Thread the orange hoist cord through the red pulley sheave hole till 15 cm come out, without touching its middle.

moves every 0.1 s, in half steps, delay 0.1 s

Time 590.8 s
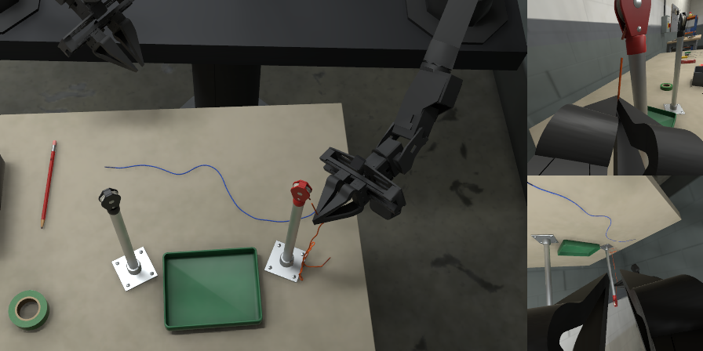C563 R462751421569544443564501577014 L532746348430511430438540568000

hold
hold
hold
hold
hold
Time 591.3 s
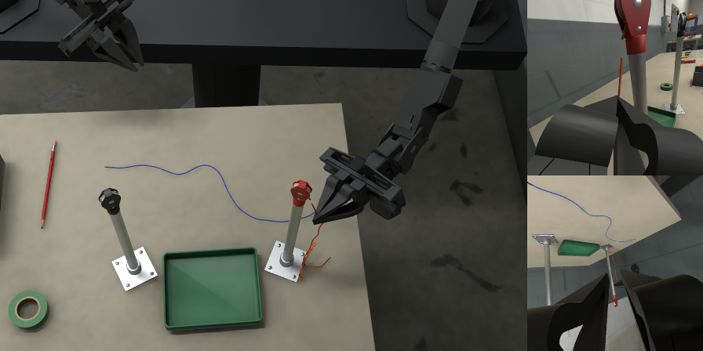C563 R462751421569544443564501577014 L532746348430511430438540568000

hold
hold
hold
hold
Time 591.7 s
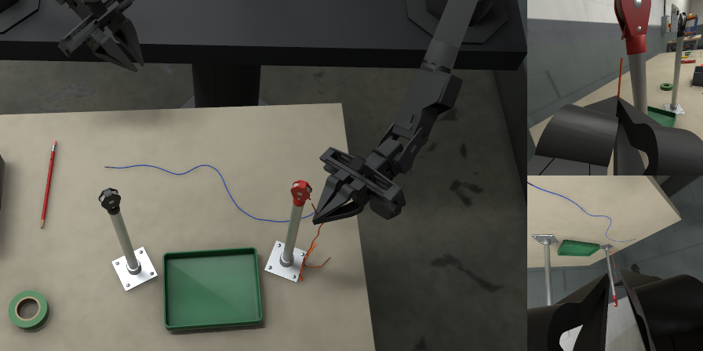C563 R462751421569544443564501577014 L532746348430511430438540568000

hold
hold
hold
hold
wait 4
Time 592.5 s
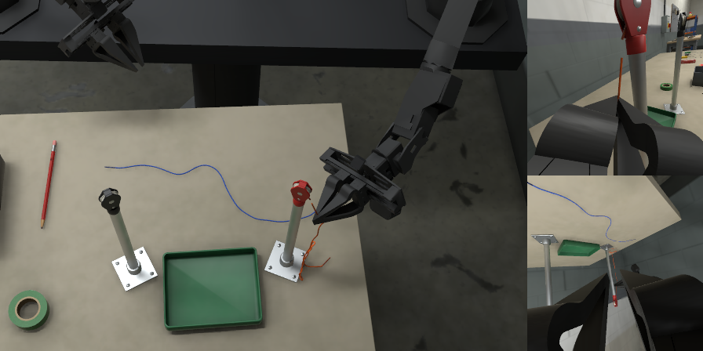C563 R462751421569544443564501577014 L532746348430511430438540568000

hold
hold
hold
hold
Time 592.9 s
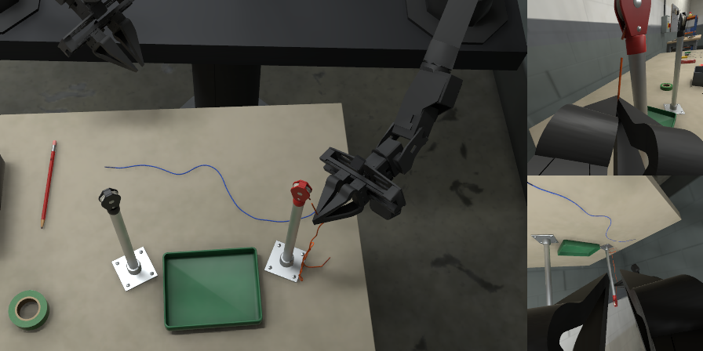C563 R462751421569544443564501577014 L532746348429511430438540568000

hold
hold
hold
hold
hold
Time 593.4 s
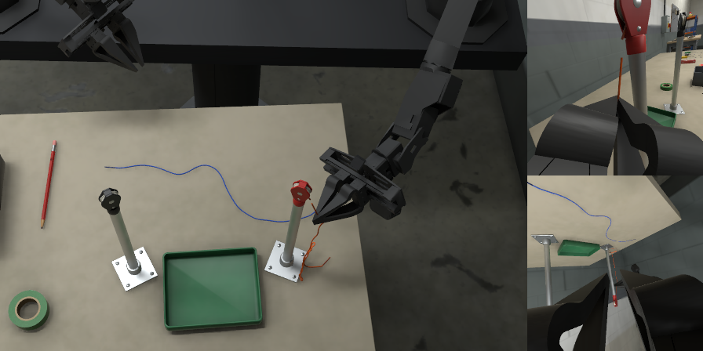C563 R462751421569544443564501577014 L532746348429511430438540568000

hold
hold
hold
hold
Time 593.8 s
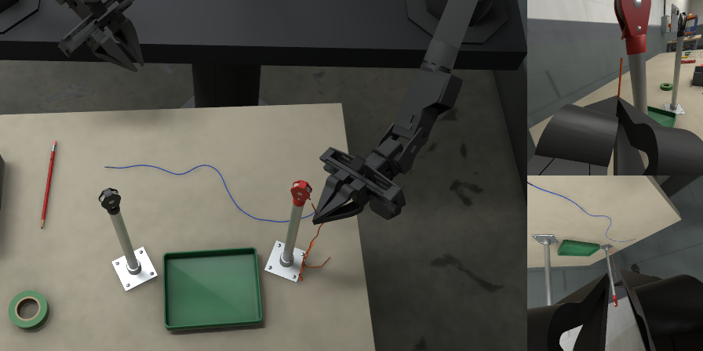C563 R462751421569544443564501577014 L532746348429511430438540568000

hold
hold
hold
hold
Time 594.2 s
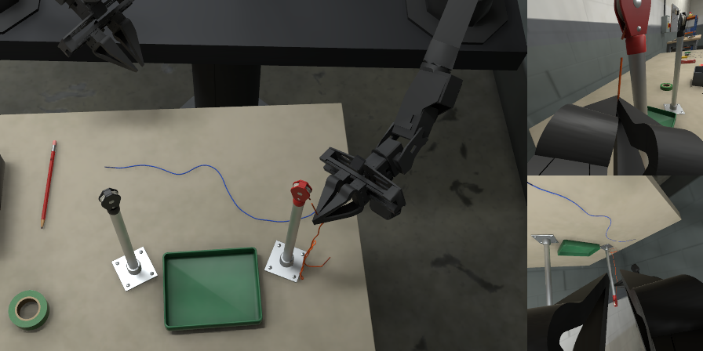C563 R462751421569544443564501577014 L532746348429511430438540568000

hold
hold
hold
hold
